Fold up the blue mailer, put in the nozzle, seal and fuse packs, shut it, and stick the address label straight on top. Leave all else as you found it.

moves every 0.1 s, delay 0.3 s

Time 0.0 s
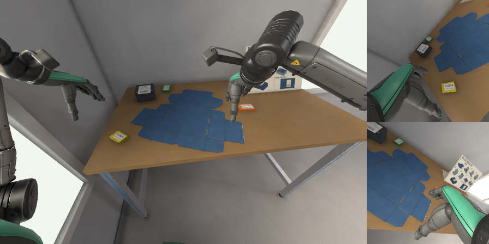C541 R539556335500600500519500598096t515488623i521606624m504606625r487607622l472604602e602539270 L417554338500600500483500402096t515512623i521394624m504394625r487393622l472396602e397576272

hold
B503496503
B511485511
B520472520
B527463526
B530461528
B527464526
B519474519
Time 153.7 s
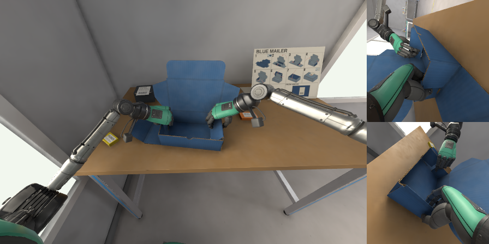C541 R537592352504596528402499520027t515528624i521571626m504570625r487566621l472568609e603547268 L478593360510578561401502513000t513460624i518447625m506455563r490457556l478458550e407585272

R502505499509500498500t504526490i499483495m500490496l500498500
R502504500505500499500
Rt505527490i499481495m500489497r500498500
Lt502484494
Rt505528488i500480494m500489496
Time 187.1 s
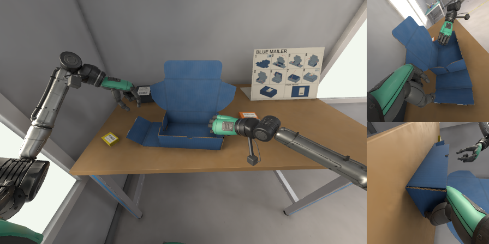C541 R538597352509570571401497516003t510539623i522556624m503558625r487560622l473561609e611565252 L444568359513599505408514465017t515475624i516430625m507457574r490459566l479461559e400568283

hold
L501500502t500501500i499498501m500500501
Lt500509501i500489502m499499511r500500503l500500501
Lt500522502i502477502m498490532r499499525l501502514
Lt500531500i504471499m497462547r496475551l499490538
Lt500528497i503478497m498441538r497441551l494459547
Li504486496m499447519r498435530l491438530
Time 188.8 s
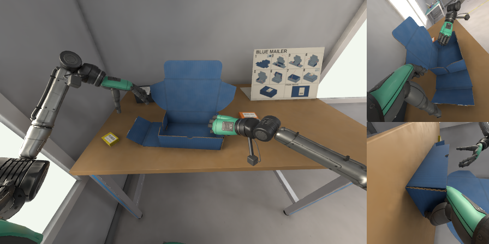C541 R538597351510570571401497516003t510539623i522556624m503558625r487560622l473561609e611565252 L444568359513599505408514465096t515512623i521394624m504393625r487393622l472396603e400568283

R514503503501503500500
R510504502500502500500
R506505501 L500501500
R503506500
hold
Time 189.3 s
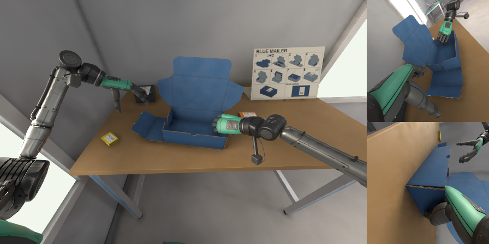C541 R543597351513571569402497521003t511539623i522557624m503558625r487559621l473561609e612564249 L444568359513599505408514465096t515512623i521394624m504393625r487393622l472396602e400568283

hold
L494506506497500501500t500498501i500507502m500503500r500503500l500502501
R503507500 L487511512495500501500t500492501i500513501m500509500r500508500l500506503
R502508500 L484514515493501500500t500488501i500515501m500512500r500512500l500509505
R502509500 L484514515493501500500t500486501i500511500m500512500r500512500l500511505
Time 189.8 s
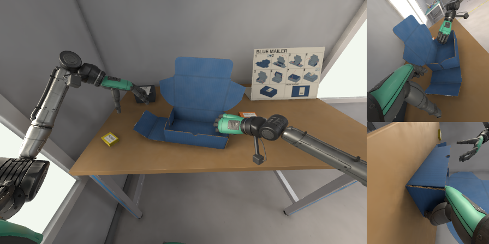C541 R544597352513571569402497522003t510539623i522557624m503558625r487559621l473561609e612564249 L444568359513599505408514465096t515512623i521394624m504393625r487393622l472396602e400568283

L484513515493501501500i500511500m500512500r500512500l500512503
L484513515494500501500i500511500m500512500r500512500l500511502
L485514515494500501500t500498498i500504500m500512500r500511500l500505500
L485514514494501501500t500493499i500504500m500505500r500505500l500503500
L489514512495501501500t500498500i500501500m501500500r500504500
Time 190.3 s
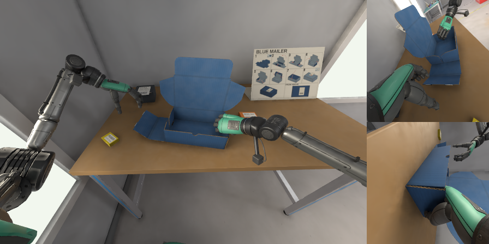C541 R544597352513571569403497522003t510539623i522557624m503558625r487559621l473561609e612564249 L436574365513599494407510465071t515496626i521412626m504408625r487408622l472410609e403564288

R503509500 L494516508497500501500t500496500i500505500m500501500
L498518504i500501500m500502500
L501518501t500495500
L502518500500500500500t500499500m500501500
L503518500t500494500i500503500m500502500
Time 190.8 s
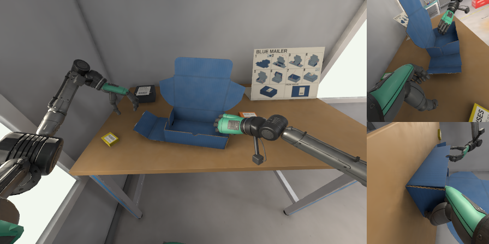C541 R544597352513571569403497522003t510539623i522557624m503558625r487559621l473561609e612564249 L430581370512598484407506465059t515492625i521420626m504417625r488419622l473418609e408559294

L503517501t500498500i500499500m500501500
L502516500t500495500i500502500m500502500
L502515500t500500499i500498500m500499500
L502515500t500500499
L502515501t500501500m500499500
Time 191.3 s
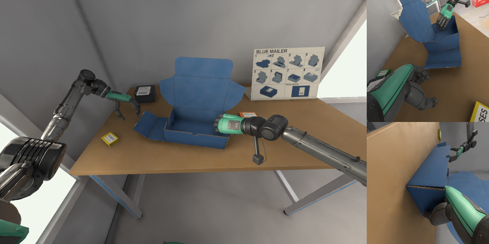C541 R544597352513571569403497522003t510539623i522557624m503558625r487559621l473561609e612564249 L431590370512598484407506464050t515486625i521422626m504421625r488420622l473418609e409563293

L502513501
L501509501
hold
hold
hold
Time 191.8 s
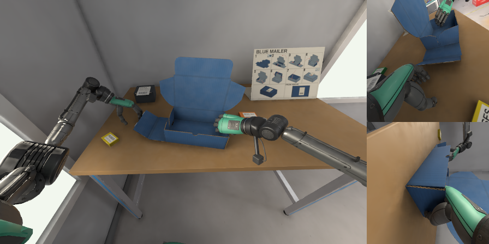C541 R544597352513571569402497522003t510539623i522557624m503558625r487559621l473561609e612564249 L432597370512598484407506464051t515486624i521420626m504420625r488420622l473418609e409565291

hold
L501500500
L500499499
hold
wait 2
L515499499501500499500t500499500i500501500r500504500l500504500
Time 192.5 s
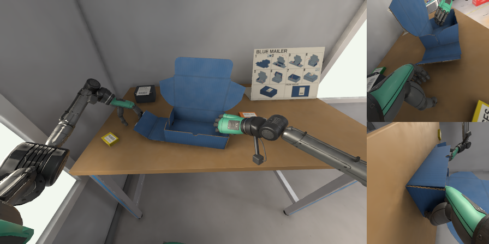C541 R544597352513571569402497522003t510539623i522557624m503558625r487559621l473561609e612564249 L432598370512598484407506464051t515486624i521420626m504420625r488420622l473418609e409566291

Rt509534481r501496499 L529498496502500497500t500490499i500505499m500503499r500505500
L533496494505499494500t500498500i500502500m500502500r500502500l500500499
L528493494508499491500t500497500i500502500r500501500l500501500
L524491494511499488500t501489499i500506500m500504500
L522491495512499486500t502479496i500512498m500507499
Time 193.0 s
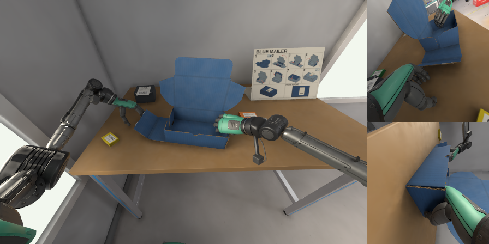C541 R544597352513571569402497522003t510539623i522557624m503558625r487559621l473561609e612564249 L437598369513598486407508465048t515484624i521422625m504420625r488423622l473421610e409568290

L518492495514499486500t500503500i500499500m500501500
L515492496514500487500r500499500l500499500
L513491496514502488500t499516502i500491501m500494501r500498500l500498500
L514489497513504488500t499506500i500498500m500497500r500500499l500500499
L517487498513507489500t500507500i501491500m500494500r500495500l500495500
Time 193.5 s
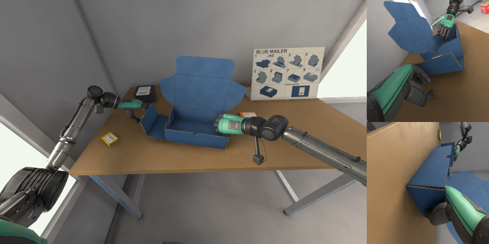C541 R544597352513571569402496522003t510539623i522557624m503558625r487559622l473561609e612564249 L450593367533594505412533467024t516468622i521431624m504427625r488423622l473422609e407579280

L520485499512511490500t500507500i501488500m500494500r500494500
L522487499510513489500i501487500m500495500l500494500
L523490500508513489500t500501500m500499500r500499500l500499500
L525493500507512490500t500501500i501492500m500499500r500499500l500499500
L528494500506512492500t500501500r500499500l500499500
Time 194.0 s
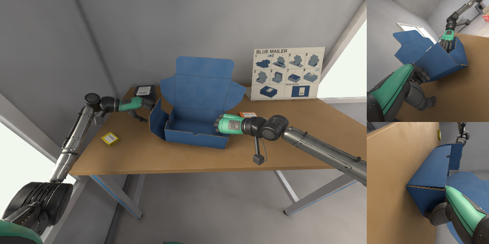C541 R544597352513571569402496522003t510539623i522557624m503558625r487559622l473561609e613564249 L457587366550584522418554482048t515485624i520424625m504420625r487421621l472418609e411585276

L532495499504513496500
L535497499502513499500
L536501498501511502500i500500501
L534506498501510504500i500501501
L522506499500506504500i500503501
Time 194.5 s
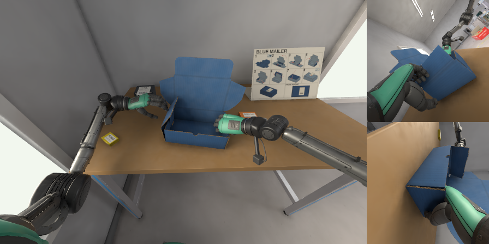C541 R544597352513571569402496522003t510539623i522557624m503558625r487559622l473561609e612564249 L470582365568571519427568508060t515489624i521412625m504417625r487416622l472414609e420585283

Li500504500
Li500504500
hold
Li500503500
L501501501i500503500
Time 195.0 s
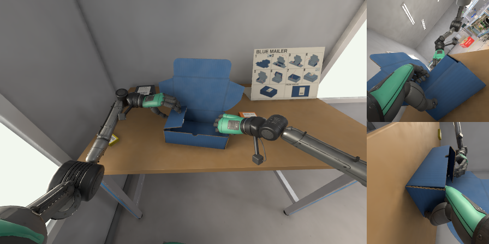C541 R544597352514571569403497522003t510539623i522557624m503558625r487559622l473561609e612564249 L484583364568573509427565521060t515490624i521413626m504417625r487416622l472414609e427582289

Li500504499
L502502501
hold
Li499503500
hold
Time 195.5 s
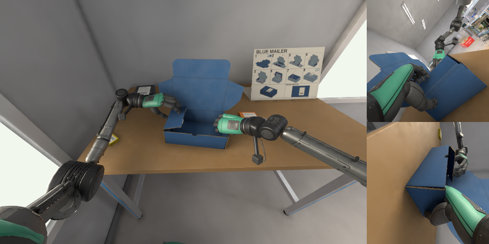C541 R544597352514571569403497523003t510539623i522557624m503558625r487560622l473561609e612564249 L484583364568573509427565521059t515490624i521416625m504417625r487416622l472414609e427582288

hold
L502502500501500505500t500495500i500504500m500501500r500505500l500505500
L505504498502500512500t500491500i500505500m500502500r500506500l500506500
L507506496502499518500
L508507496502497520500i500505500m500502500r500504500l500503500
L506509496502497520500t502494500m500502500
L503510497502496520500
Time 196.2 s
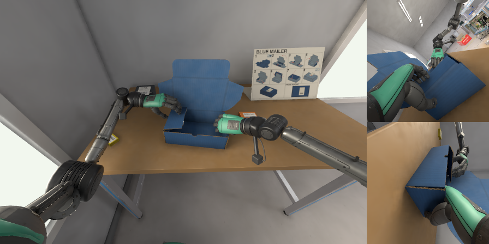C541 R544597352514571569403497523003t510539623i522557624m503558625r487560622l473561609e612564249 L485584364562578510422559521055t515488624i521417625m504417625r487420622l472418609e426582289

L502511498502496520500t503493500i500503500m500503500r500502500l500502500
Rm501490495r500494498 L502510499503496520500t502494499i500504500r500503500l500503500
L501510500503496519500t501495499i500504500m500503499r500503500l500504500
L499510500502496519500t501495499i501504500m500503499r500503500
L499508501502497515500i501504500m500503500r500503500l500503500
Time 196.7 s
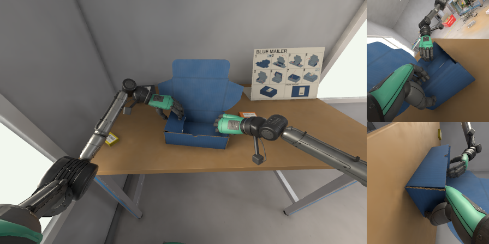C541 R544597352514571569403497522003t510539623i522556624m503558625r487560622l473561609e612564249 L485588362531594516406528517046t515482624i520422625m504420625r487424622l472422609e423579289

L499505501t500497500m500503500
Lt500497500r500502500l500502500
Li500503500m500502500r500502500l500502500
Lt500497500m500502500r500503500l500502500
Lm500502500l500502500
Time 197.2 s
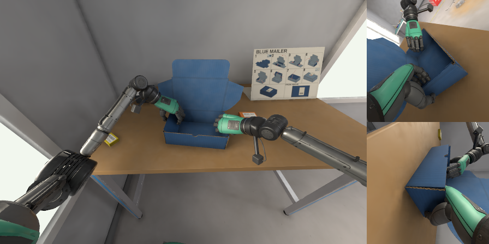C541 R544597352514571569403497522003t510539623i522556624m503558625r487560622l473561609e612564249 L484592362503598521401501512035t516476623i521427625m504425625r488428622l472426609e422576291

Lt500497500i500503500m500502500r500502500l500502500
Lt500496500i500505500m500502500
Lt500494499i500506499m500503500r500502500l501502500
L500503500504500499500t500493499i500506499m500503500l501502500
L499504499509500496500t500491498i500507499m500503500r500502500l500503500
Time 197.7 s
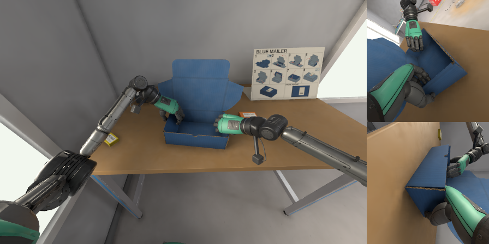C541 R544597352514571569403497522003t510539623i522556624m503558625r487560622l473561609e612564249 L483592362504598521401501513031t516474624i521428625m504428625r488432622l472429609e422576291

L498506499512500495500t500490498i500507499m500503500r500502500l500502500
L499507499513501495500t501490498i500508499r500502500l500502500
L499508499513501495500t502489497i499509498m500503499r500502500l500502500
L499508499512501494500t502488497i499510498m500504499r500502500
L499508500509502494500t503487497l500502500
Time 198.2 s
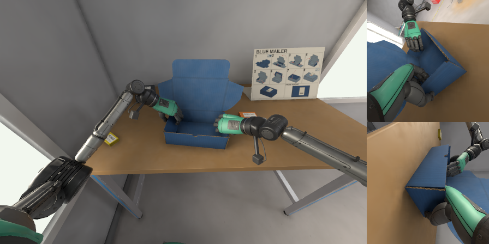C541 R544597352514571569403497522003t510539623i522556624m503558625r487560622l473561609e612564249 L483593362508595531401504513024t515470623i521431625m504431625r488434622l472433609e418580287

L500507501507503494500t503487496i500510497
L500506501506504494500t504486496i500511497m500504499r500501500
L500506501505504494500t504485496i500512497l500501500
L501506501505504493500t504484496i500513497m500504499r500501500
L501506501505503494500t504484495
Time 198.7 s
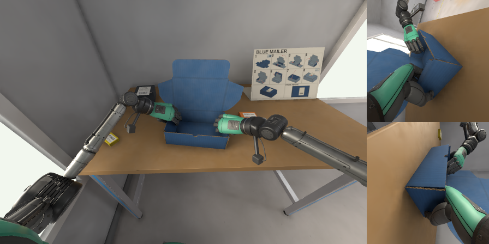C541 R544597352514571569403497522003t509539623i522556624m503558625r487560622l473561609e612564250 L482594362518586548402511517020t514468623i521432625m504434625r488437622l472435609e413585279

L502505501503502496500t505483494i499515496m500505498
hold
Lt505482494i499516495
Lt505481493m501505498
L503505502500501500500t505480493i500517495m501506498r500501500
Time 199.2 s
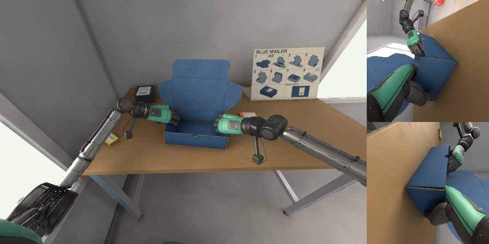C541 R544597352514571569403497522003t509539623i522556624m503558625r487560622l473561609e612564249 L482594362528579555404518523018t514466622i521432625m504434625r488437622l472436609e412588274

L503508501503501499500t506479492i500517494
L503510501505500499500
L503513500505500499500t506478491i499517494r500502499
Rt511534481i498485493m501491496r501493497l499499500 L504515500505501499500
R502510501 L505516500506501499500t508478491i499517494m500506497r500506498
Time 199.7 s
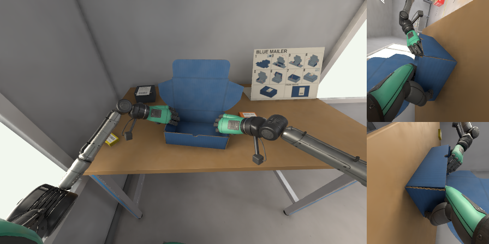C541 R544597352514571569403497522003t510539623i522556624m503558625r487560622l473561609e612564249 L482595362529577557405519524015t514465622i521434625m504436624r488437622l472436609e412588274

L505516500505501499500t505477490i499515495m500505498r500504499
L505518500504500501500t505476490r501504499
L506519500505499502500t505475489r501501499
Rr501494498l501498500 L506518500506499503500t506474488i499513495m500504498
L507518499506499502500
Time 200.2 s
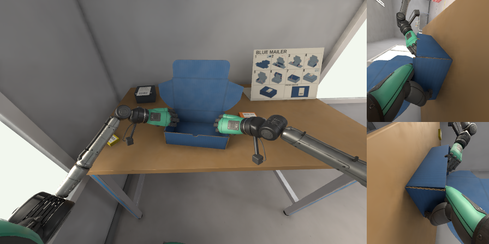C540 R544597352514571569403497522003t510539623i521556624m503558625r487559622l472561609e612564250 L481596363530571564405518524009t513463621i521439624m504438623r487439621l472436609e411590270

L508518499507499502500t507474488i500510496r500503499
L508518499508499502500
L508517499509499503500t507475488i500511495
L508517499509498503500
L509518499509498503500
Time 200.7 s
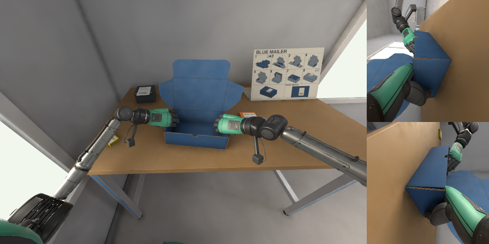C540 R544597352514571569403497522003t510539623i521556624m503558625r487559622l473560609e612564250 L481596363523571567403513519004t512460620i521443623m504440623r488439621l472436609e411591269

L509518499509498503500
L508518499509498503500
L508518499509499503500
L508518499509499503500
L508518499509499502500
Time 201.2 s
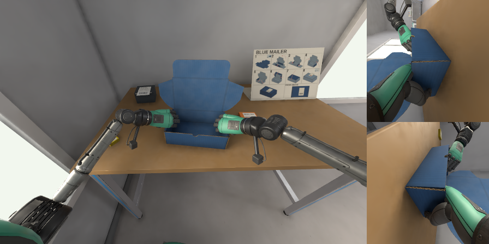C540 R544597352514571569403497522003t510539623i521556624m503558625r487559622l473560609e612564250 L481596363516568571401508515004t512461620i521443623m504440622r488440621l472436609e411591268

hold
L507518500507500501500t507474487
hold
hold
R502508502 L505511501505501500500
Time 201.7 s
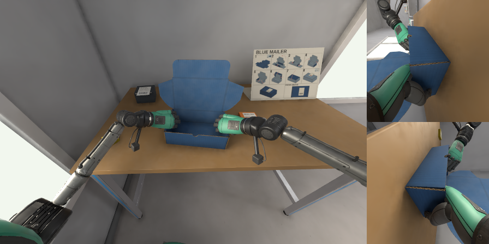C540 R544597352514571569403497522003t510539623i521556624m503558625r487559622l473560609e612564250 L481596363511566574401504511004t512461621i521443623m504441622r488440621l472436609e411592267

R502506503 L503505502502500500500
R503505507500499500500 L502502504502499500500
R504504512500498500500 L503500506502497499500t508470485i499515494m500507498l500502500
R504504517501496500500 L503499507503495499500t508471486i499516494r500504499l500504500
R504504519501494501500 L504499507503495499500i499517494m500508498l500504500
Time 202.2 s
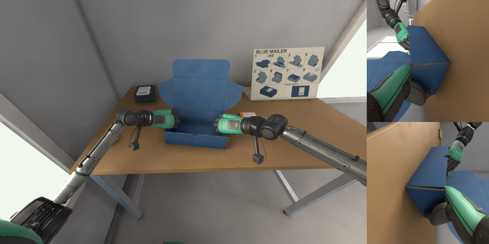C541 R544597352514571569402498522003t510539623i521556624m503558625r487559622l473560609e612564250 L481596362510568573401503510004t512461621i521442623m504440622r488440621l472436609e411592267

R504504520500494501500 L504500507502494500500i498517493
R505504521500494500500 L505500507501494500500t507471485m501508497r500505498l501503499
R505504521501494500500 L504500507501494499500l501503499
R504504519501494500500 L504500506502494499500
R503504513500496501500 L503500504
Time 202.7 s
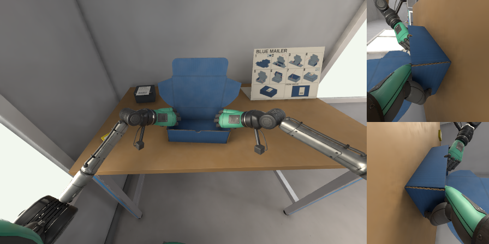C541 R546597360508572569401498514003t510539623i521556624m503558625r487559622l473560609e610563254 L482596365503567574400503501004t512460621i521442624m504441624r488440621l472439610e413593267

Ri499486494m501492496l499498499
hold
hold
R500505500
hold
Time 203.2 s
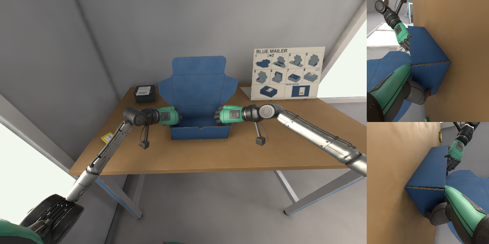C541 R547597367503571570400497507003t510539623i521556624m504558625r487559622l473560609e606563259 L483595367499567574400503495004t512460622i519442624m505441624r487440621l472439609e416594268

L500501500
Lt506470484i501517492r501504499l500502500
hold
L500500500
L500500500501500500500
R500500500500500500500 Lt504476489i498513495m500506498
Rl501498500 Lt503480492i498510496m500505498r500503499
hold
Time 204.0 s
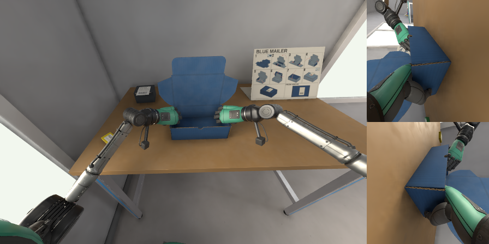C541 R547597367503571570400497507003t510539623i521556624m504558625r487559622l473560609e605563259 L482595367499567575400504495003t512460622i523443624m505441624r488440621l472439610e416594268

Lt504480491l500501500
Rt508530485i500488495m500493497 Lt503482492i499509496m500504498
Rt503513495i500495498m500497499r500498499l500499500 Lt501492497i499504498m500502499r500501500
Rt500499500i499500500m500501500r500501500l500501500 Lt500501500i501500500m500499500r500499500l500500499
Rt500499500i499501500 Lt500501500i500499500r500499500l500499500
Rt500499500i499502500m500502500r500502500l500502500 Lt500502500i500498500m500498500r500498500l500498500
Rt501499500i500502500m500502500r500503500l500503500 Lt500502500i500498500m500498500r500497500l500497500
